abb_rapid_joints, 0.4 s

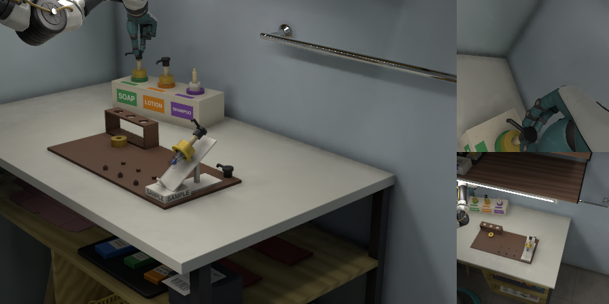R joints 41 41 58 44 -68 -19, 568 -563 975, 4 1 -100, 100 -4 4, 15, tips 14 28 124, 25 57 125, 5 59 124, -10 43 56, -22 42 51. Torso joints 405. Base. Camera -1563 -934 1469, 93 5 -35, 5 -100 0
MoveAbsJ [41.5,40.6,58.3,43.7,-67.9,-19.4], vmax, fine, tool0;
g_MoveTo 15.2;
Set_thumb [14.1,27.7,124.4];
Set_index [24.9,56.5,124.7];
Set_middle [4.9,59.3,124.1];
Set_ring [-10.2,42.6,56.1];
Set_little [-21.7,41.7,50.6];
Set_torso [405.2];
Set_base [0.0,0.0,0.0];

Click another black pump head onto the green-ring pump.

MoveAbsJ [40.9,39.9,56.1,43.9,-66.5,-20.6], vmax, fine, tool0;
g_MoveTo 0.2;
Set_thumb [18.1,59.7,111.4];
Set_index [20.9,43.5,118.7];
Set_middle [5.0,46.5,119.0];
Set_ring [-10.4,42.5,55.8];
Set_little [-20.9,40.9,51.1];
Set_base [0.0,-0.1,0.0];
